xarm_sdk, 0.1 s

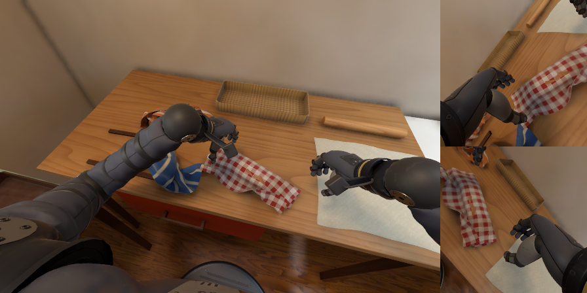R 415 -173 963, 0 0 -100, 93 36 0, 41, tips 15 19 124, 21 74 125, 4 75 125, -12 75 121, -28 77 109. L 454 98 963, 5 -2 -100, -92 39 -6, 80, tips 15 1 124, 21 -94 126, 4 -94 125, -13 -94 122, -28 -96 107. Base. Head 15 52. Camera 123 20 1409, 60 16 -79, 26 -97 0
right.set_servo_cartesian([414.6, -172.8, 963.4, -179.9, -0.1, 111.0])
right.set_gripper_position(359)
right.move_thumb(15.0, 18.9, 124.2)
right.move_index(20.7, 74.4, 125.1)
right.move_middle(4.0, 74.6, 125.4)
right.move_ring(-12.3, 74.6, 121.5)
right.move_little(-27.6, 76.6, 109.1)
left.set_servo_cartesian([454.0, 97.9, 962.9, -176.8, 0.3, -113.0])
left.set_gripper_position(706)
left.move_thumb(14.8, 0.6, 124.5)
left.move_index(21.0, -94.2, 125.5)
left.move_middle(3.6, -94.0, 125.5)
left.move_ring(-12.6, -94.4, 121.5)
left.move_little(-27.8, -95.6, 106.8)
base.move(0.0, 0.0, 0.0)
head.move(14.9, 52.0)

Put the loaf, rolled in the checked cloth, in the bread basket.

right.set_servo_cartesian([414.2, -173.1, 963.2, -179.9, -0.1, 111.0])
right.move_thumb(14.5, 18.3, 124.2)
right.move_index(20.9, 75.1, 124.8)
right.move_middle(4.0, 74.8, 125.5)
right.move_little(-27.6, 76.8, 109.1)
left.set_servo_cartesian([454.4, 97.0, 962.7, -176.8, 0.3, -113.0])
left.set_gripper_position(705)
left.move_thumb(14.9, 0.3, 124.5)
left.move_index(20.9, -94.4, 125.5)
left.move_middle(3.7, -94.2, 125.5)
left.move_ring(-12.6, -94.7, 121.5)
left.move_little(-27.4, -95.5, 106.4)
base.move(0.0, 0.0, -3.6)
